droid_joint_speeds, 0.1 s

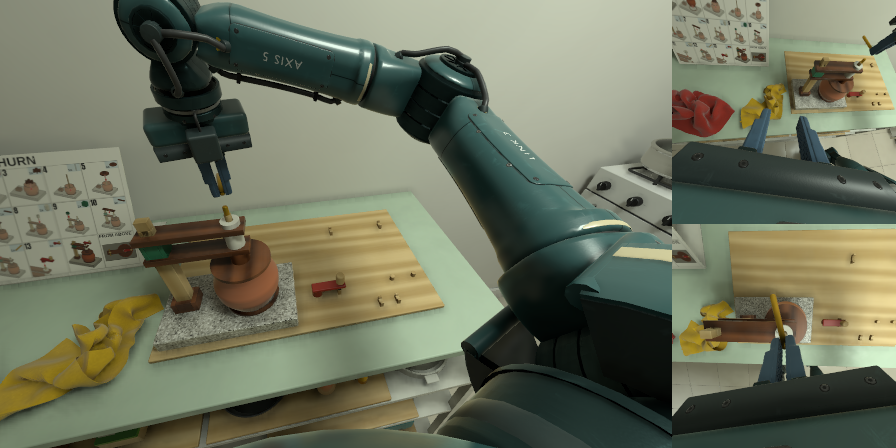R joints 105 25 -81 91 -88 102 74, 495 -84 311, 21 -3 -98, -13 -99 1, 7. L joints 67 78 -23 124 -77 85 12, 399 279 390, 57 -40 -71, -58 -81 0, 36. Torso joints 440. Base. Head -32 39. Camera 101 -46 519, 66 -42 -63, -54 -84 0

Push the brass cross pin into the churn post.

[0.34, -0.60, -0.42, -0.18, 0.30, -0.28, 0.79, 1.00, 0.05, -0.02, 0.01, 0.00, 0.01, 0.04, 0.02, 0.67, -0.009, 0.000, 0.000, 0.00, 0.00, 0.00]
